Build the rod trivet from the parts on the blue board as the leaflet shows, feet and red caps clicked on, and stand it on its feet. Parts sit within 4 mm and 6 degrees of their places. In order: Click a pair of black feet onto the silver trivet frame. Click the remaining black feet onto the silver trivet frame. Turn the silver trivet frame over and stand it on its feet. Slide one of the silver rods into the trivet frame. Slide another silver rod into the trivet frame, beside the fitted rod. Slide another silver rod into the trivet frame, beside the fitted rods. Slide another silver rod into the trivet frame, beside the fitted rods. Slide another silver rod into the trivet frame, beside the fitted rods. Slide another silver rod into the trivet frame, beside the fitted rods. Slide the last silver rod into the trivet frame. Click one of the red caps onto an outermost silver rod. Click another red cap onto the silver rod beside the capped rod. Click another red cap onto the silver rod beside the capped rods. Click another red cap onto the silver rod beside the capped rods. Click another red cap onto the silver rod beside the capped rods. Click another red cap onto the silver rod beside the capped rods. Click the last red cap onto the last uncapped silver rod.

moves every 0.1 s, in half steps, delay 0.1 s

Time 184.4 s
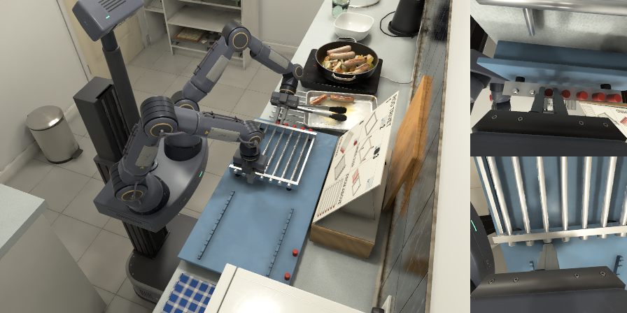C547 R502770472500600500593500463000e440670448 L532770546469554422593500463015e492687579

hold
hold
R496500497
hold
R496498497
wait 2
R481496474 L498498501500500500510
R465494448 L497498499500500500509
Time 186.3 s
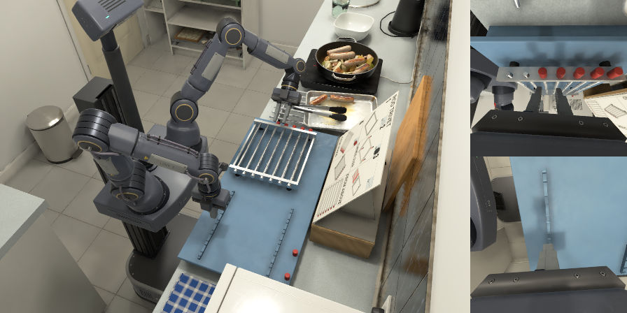C547 R466761423500600500593500463000e399664429 L532761533469565431586488450027e486679574

R434482413 L496496404513524470500
R437482418 L497494406511524471500
R447486433 L498494405511522469500
R464490456 L498494408513522470500
R481494478 L498496405513522470500
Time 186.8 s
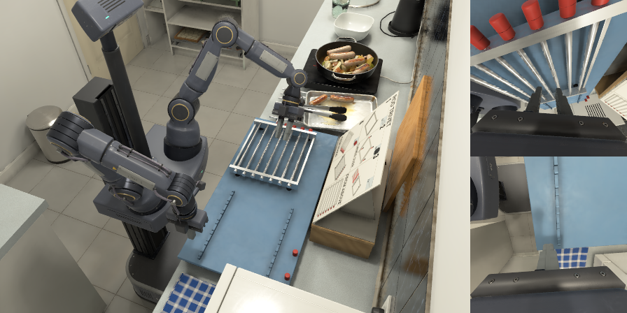C547 R453758407500600500593500463000e387665429 L532760510475579444570475433027e483674566

L500498404511522469500
L499498407511522469500
L499498407513522470500
L500500404513522470500
L501502402512524468500
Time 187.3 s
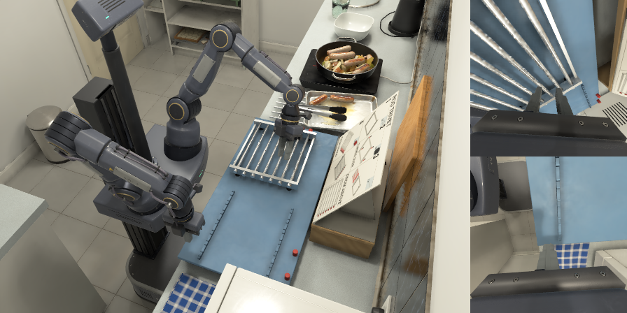C547 R453758406500600500593500463000e386665429 L533760485487590458546467418027e484673553

L499502407511522469500
L501502406511522469500
L501504406513522470500
L500506404513524470500
L502506403512524468500
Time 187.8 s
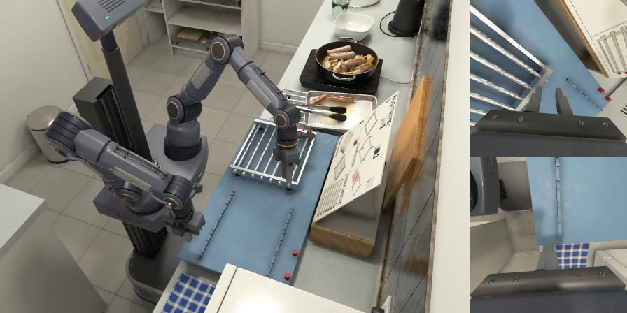C547 R453758406500600500593500463000e386665429 L533761459505595469518469407027e485675534

L503508405511522469500
L502508403511522469500
L502510403512522468500
L501508406513522470500
L502510408511522471500
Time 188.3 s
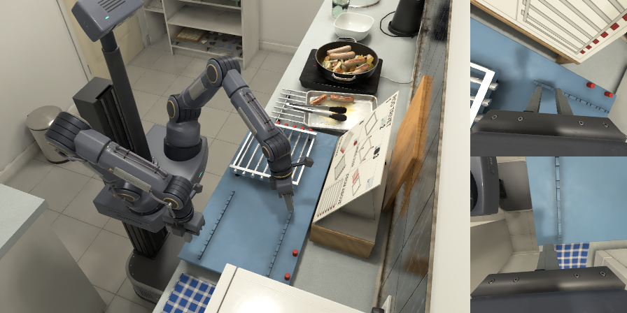C547 R453758406500600500593500463000e386665429 L534764433525594477491479403027e481682510

L504510407511524469500
L504510402512524468500
L502508403512524468500
L502506412510520472500
L502504428508516477500
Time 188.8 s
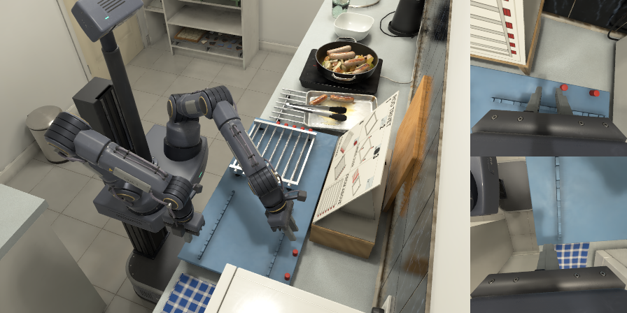C547 R453758406500600500593500463000e386665429 L535767408545587480467495406027e474697488

L502504453505512484500
L501502477
L500498496500502496500
hold
hold
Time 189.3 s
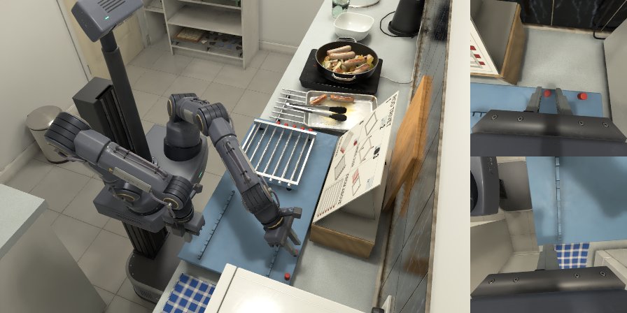C547 R453758406500600500593500463000e386665429 L535767401551584479462500408027e472704483

hold
hold
L500498504
R500498504 L501498506
hold
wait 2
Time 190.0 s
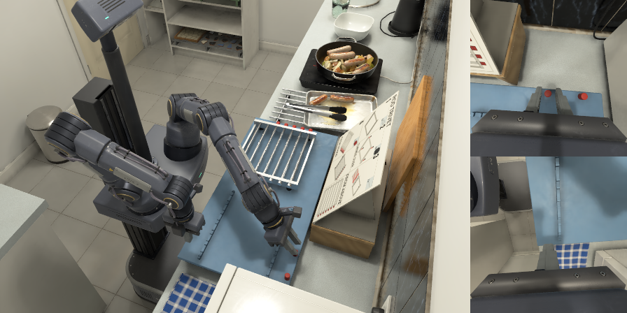C547 R453758406500600500593500463000e386665429 L535767401551584479462500408027e473703483

L499514503
L499530503
L499538503
L499528503
L497516504
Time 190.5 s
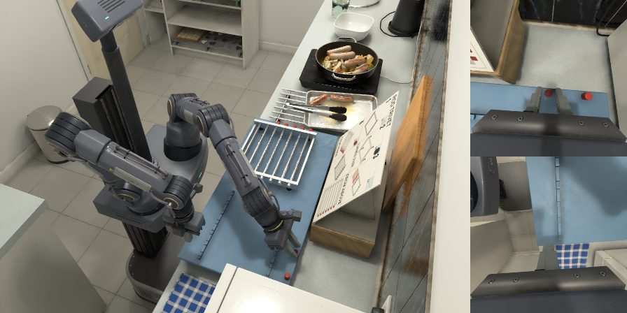C547 R453758406500600500593500463000e386665429 L535773401551584479462500407027e473705482

hold
hold
L499498503500500500473
hold
hold
hold
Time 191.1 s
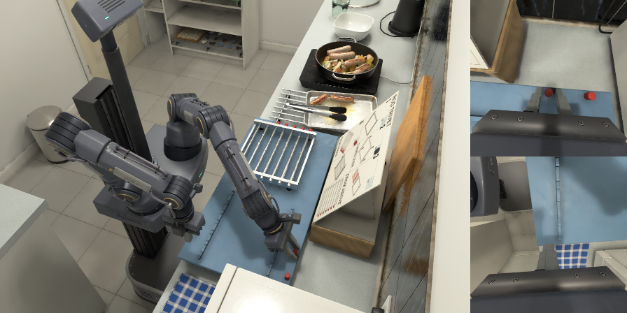C547 R453758406500600500593500463000e386665429 L535775401551584479462500407022e473706482

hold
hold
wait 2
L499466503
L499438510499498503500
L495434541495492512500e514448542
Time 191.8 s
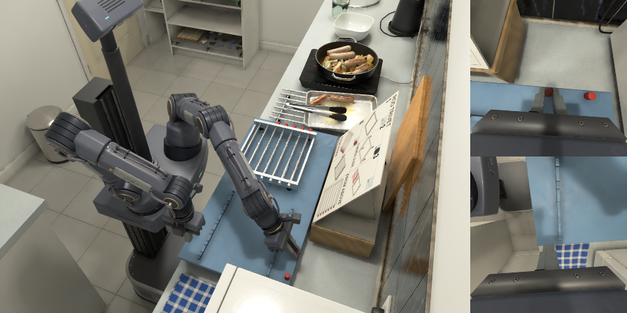C547 R453758406500600500593500463000e386665429 L536771401551584479462500407015e473703483

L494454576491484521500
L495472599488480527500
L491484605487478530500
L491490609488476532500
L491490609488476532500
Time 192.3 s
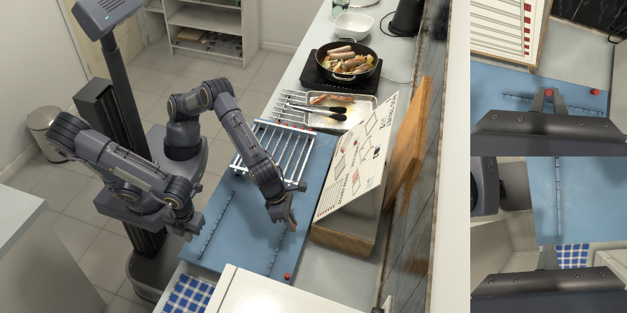C547 R453758406500600500593500463000e386665429 L534762423536591478479485404016e478684505

L492492607489476531500
L490490608488476532500
L490490608488478532500
L493490609488478532500
L492492607488476532500
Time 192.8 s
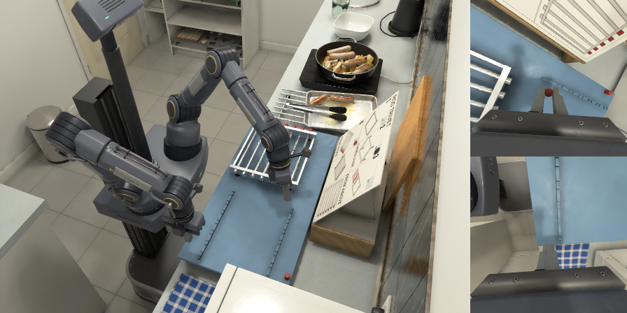C547 R453758406500600500593500463000e386665429 L532760450515595472505471404015e482674529

R501498506 L491494605488476532500
R512498526 L491496605488478532500
R528498551 L493496604488478532500
R542500573 L493496604489478529500
R550502587 L493496604489476529500
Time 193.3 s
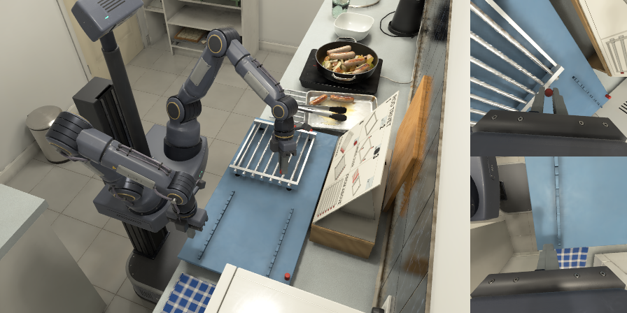C547 R457758413500600500593500463000e389664429 L530758477495593463534466412015e481671551

R553504594 L493498604488476532500
R555506597 L493500604488476532500
R555510597 L493500604488478532500
R553514594 L494500601487478530500
R553518594e576500527 L493504604487476530500
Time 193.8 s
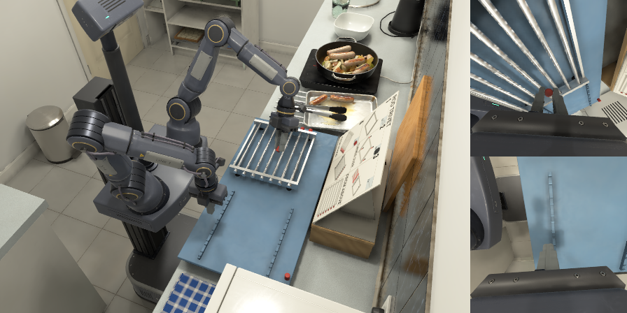C547 R471760437500600500593500463000e405663430 L529758504480584450560470426015e478671565

R553518592 L493506604488478532500
R552520590 L494504601488478532500
R552524588 L496504600489478529500
R551528589 L496504600489478529500
R548528583 L494504601488478532500
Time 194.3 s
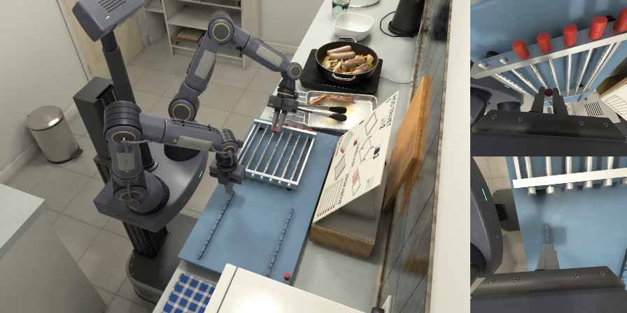C547 R486766461500600500593500463000e426665440 L528760531471571435581482444015e480675573

R534522563 L495504599487478530500
R524516544 L496506593489478529500
R514508529 L493520570492482523500
R509502520 L492534539494488515500
R506498515 L490540508497494506500
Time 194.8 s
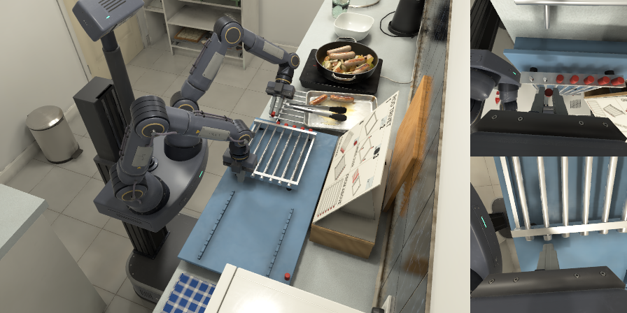C547 R494771475500600500593500463000e436668447 L527763554469556423592498461015e487683580

R503498514 L491538491
L494522489
hold
R498498501 L497498499
hold
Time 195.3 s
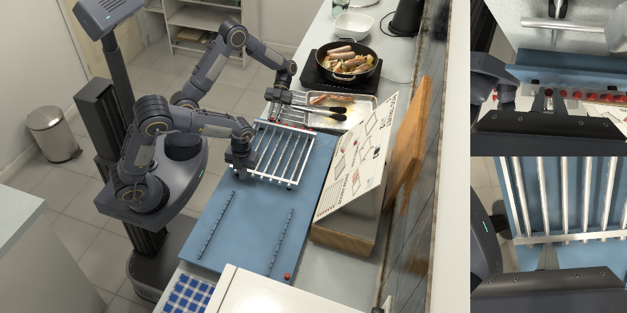C547 R495771477500600500593500463000e436668448 L526770554469554422593500463015e489685581

hold
hold
L496498497
L495498496
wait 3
R499498503 L496500493
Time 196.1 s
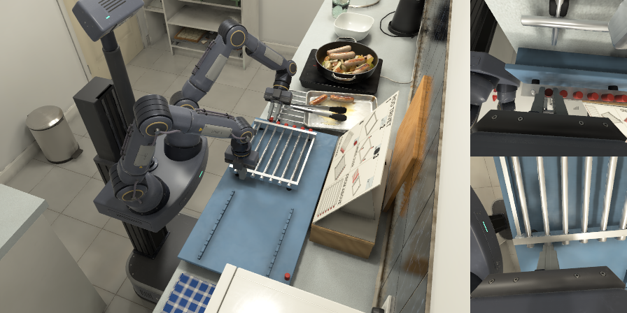C547 R495771477500600500593500463000e437668448 L526770553469555422593500463015e489685580

R500498504 L493500488
L492500486
L492498486
L493498488
L493498488
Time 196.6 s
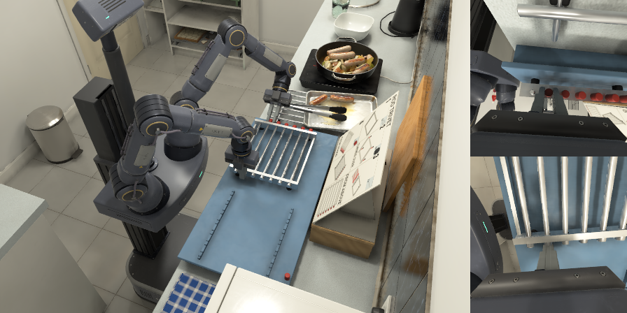C547 R495771478500600500593500463000e437669448 L525770550469555422593500463015e488684580

hold
hold
L492498486
R499498503 L490498478
R501498506 L488498474
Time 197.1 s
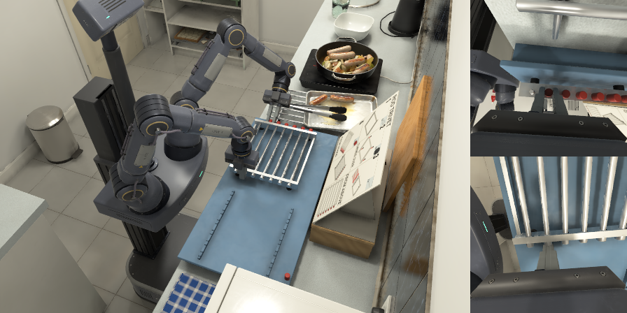C547 R495771477499600499593500462000e437668448 L524770549470556423593500463015e487683579

R502498512 L487498473
R503498514
hold
R499498507 L491498484
R497498499 L496498493495502503500
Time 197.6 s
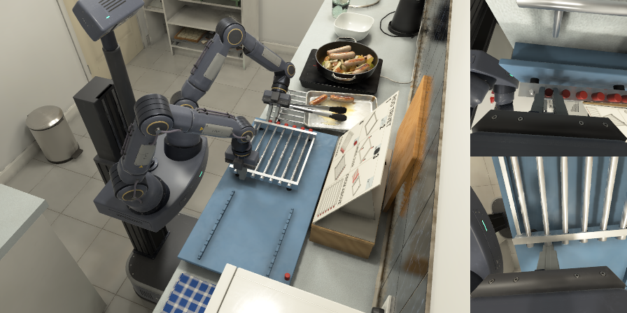C547 R495771477499600498593500462000e437669448 L524770549470556423593500463015e487682579

R494498494 L497498499
R493498492 L500498504
R494500494
hold
hold
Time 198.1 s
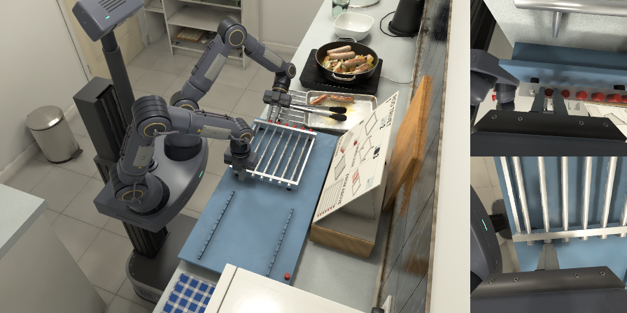C547 R494771476500600500593500463000e436668447 L524770549469554422593500463015e488683579

hold
hold
R496498497
R495498496
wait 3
R485496472 L498498501500500500510
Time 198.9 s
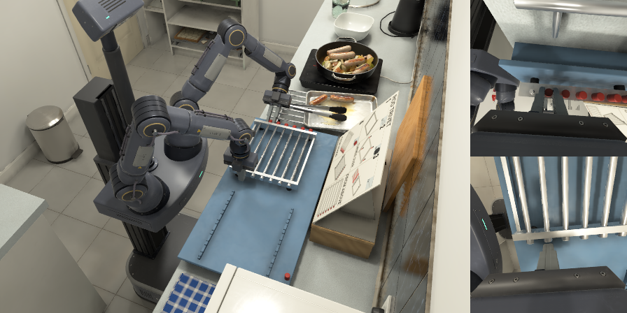C547 R494770475500600500593500463000e435668446 L524770549469554422593500463015e488684579

R469494444 L497498499500500500509
R456490419
R447486408
R441482400
R441484400 L498494501
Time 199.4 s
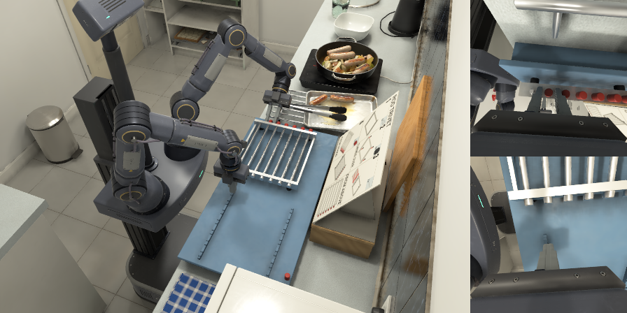C547 R483768455500600500593500463000e421665435 L524770549469554422593500463024e488684579

R442484402 L501470506
R441484400 L504448507503502496503
R441484400 L501450472506508485500
R442484402 L499466432507514476500
R443484399 L497478406509520470500
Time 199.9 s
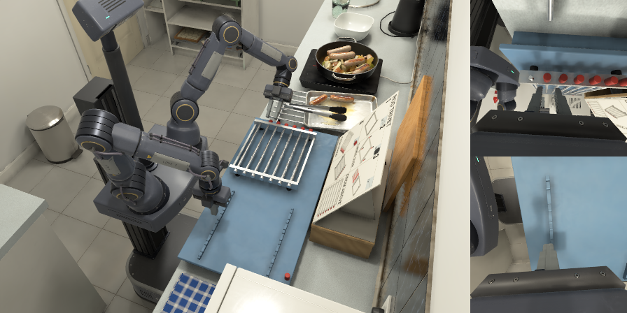C547 R468764429500600500593500463000e401664428 L525761544470559426590493458024e482678577

R443484399 L496484402511520466500
R442484402 L496486402511520466500
R442484402 L497486403511520466500
R443484404 L498488405510520467500
R447484408 L498488405510518467500
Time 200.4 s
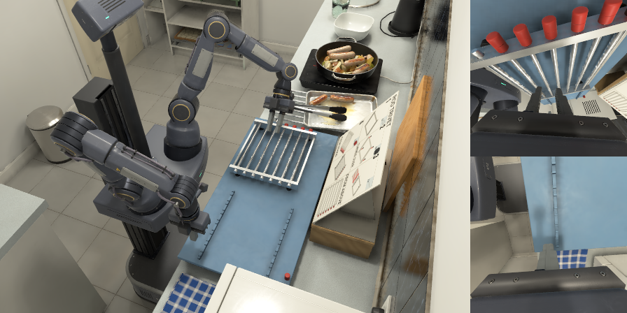C547 R454760403500600501593500463000e389665429 L525758518477574437576473440027e475671570

R458486427 L498488405510518467500
R470490450 L499488402510520467500
R484496475 L499490402509520466500
L499492402509520466500
L498494405510518467500
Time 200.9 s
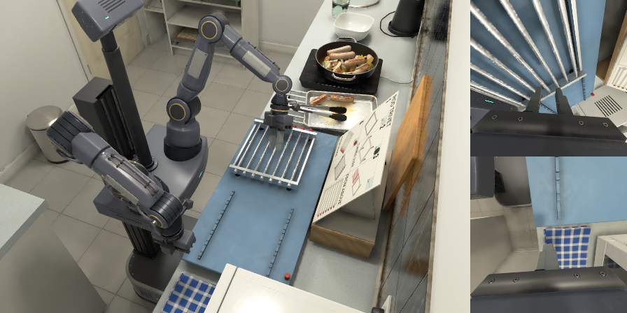C547 R447758392500600500593500463000e387665429 L525755492490585447553460425027e474669563

L500494404510518467500
L502496403510520467500
L500498404510520467500
L500502404510518467500
L500502404510518467500
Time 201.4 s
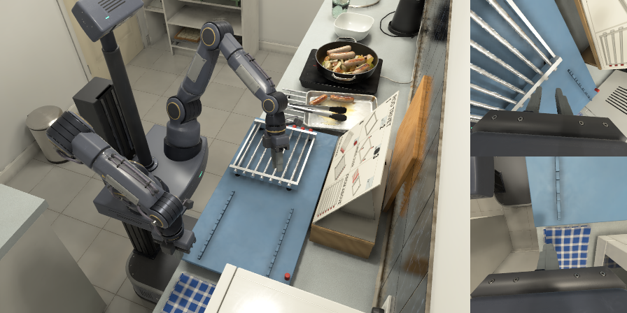C547 R447758392500600500593500463000e387665429 L525755466507590456526456414027e477669548

L501504406510520467500
L500506404510520467500
L500508404510520467500
L500510404510518467500
L502512403509518466500
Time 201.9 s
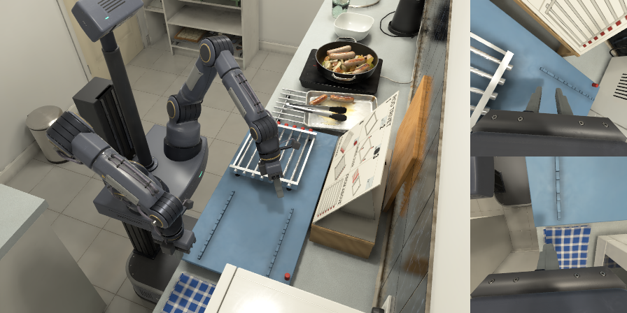C547 R447758392500600500593500463000e387665429 L526757440526589462498461408027e476672525

L503512405509518466500
L502514403511520466500
L501516402511520466500
L501516402510520467500
L502516403509520466500
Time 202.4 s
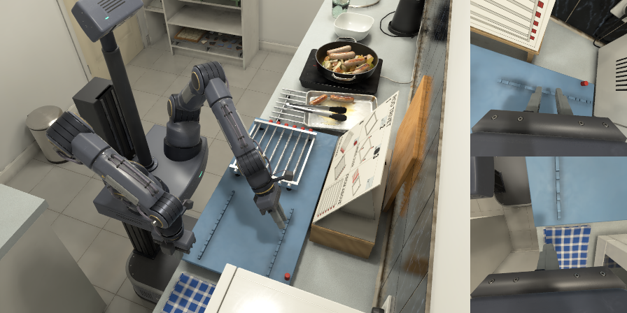C547 R447758392500600500593500463000e387665429 L526761414545582463471474408027e469682500

L501516406509520466500
L500516404510520467500
L504514407510518467500
L501514410509518470500
L502510428507514476500
